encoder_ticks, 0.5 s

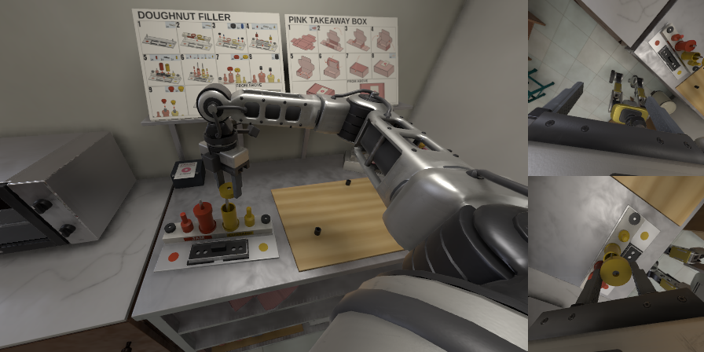R joints 95 46 -86 103 -85 96 -49, 442 -194 197, 0 0 -100, -96 -27 0, 50. L joints 160 39 -120 94 -38 107 -131, 330 200 468, 0 0 -100, 0 -100 0, 110. Torso joints 441. Base. Head -38 36. Camera 110 -53 489, 64 -49 -59, -61 -79 0
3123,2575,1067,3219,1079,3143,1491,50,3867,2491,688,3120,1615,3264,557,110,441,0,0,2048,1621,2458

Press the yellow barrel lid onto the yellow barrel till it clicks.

3103,2547,1057,3190,1058,3122,1504,40,3867,2492,688,3120,1615,3264,557,110,441,0,0,2048,1622,2457
